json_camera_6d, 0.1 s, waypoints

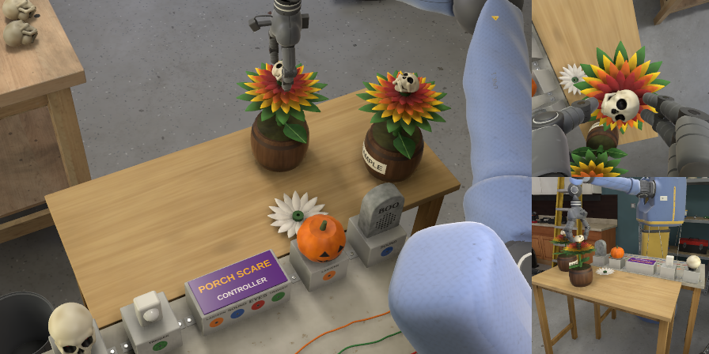R 42 -255 1802, -3 65 76, -14 -75 64, 72, tips 0 -48 177, 15 46 178, -15 46 178. Base. Camera 1499, 2 -65 -76
{"arm": {"position": [0.042, -0.255, 1.802], "rotation": [-0.990, 0.089, -0.109, -0.139, -0.754, 0.642], "gripper": 0.072, "thumb": [0.000, -0.048, 0.177], "index": [0.015, 0.046, 0.178], "middle": [-0.015, 0.046, 0.178]}, "base": [0.000, 0.000, 0.000]}

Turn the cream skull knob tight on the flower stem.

{"arm": {"position": [0.044, -0.255, 1.802], "rotation": [-0.918, 0.285, -0.276, -0.395, -0.703, 0.591], "gripper": 0.072, "thumb": [0.000, -0.048, 0.177], "index": [0.015, 0.047, 0.178], "middle": [-0.015, 0.046, 0.178]}, "base": [0.000, 0.000, 0.000]}
